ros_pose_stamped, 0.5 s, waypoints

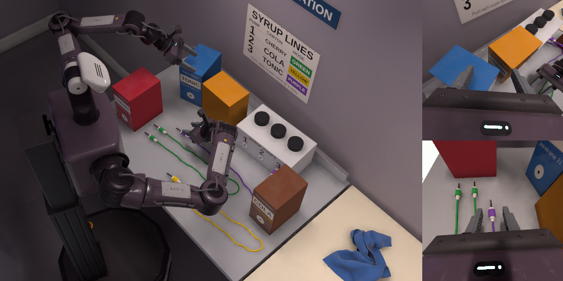R 435 122 70, -32 73 -60, 91 42 3, 40. L 518 293 259, 70 -32 -64, -42 -91 0, 78. Base. Camera 20 -1035 1704, 24 53 -81, 93 -38 2
right_pose: {position: {x: 0.4354, y: 0.1221, z: 0.0704}, orientation: {x: -0.477, y: -0.757, z: -0.252, w: 0.369}}
right_gripper: {position: 0.0404}
left_pose: {position: {x: 0.5185, y: 0.2930, z: 0.2586}, orientation: {x: 0.884, y: -0.195, z: 0.414, w: 0.091}}
left_gripper: {position: 0.0776}
base: {forward: 0.0000, left: 0.0000, turn_left: 0.000}

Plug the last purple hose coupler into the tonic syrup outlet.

right_pose: {position: {x: 0.4303, y: 0.1274, z: 0.0591}, orientation: {x: -0.458, y: -0.769, z: -0.230, w: 0.383}}
left_pose: {position: {x: 0.5184, y: 0.2927, z: 0.2587}, orientation: {x: 0.884, y: -0.195, z: 0.414, w: 0.091}}
base: {forward: -0.0001, left: 0.0000, turn_left: 0.000}
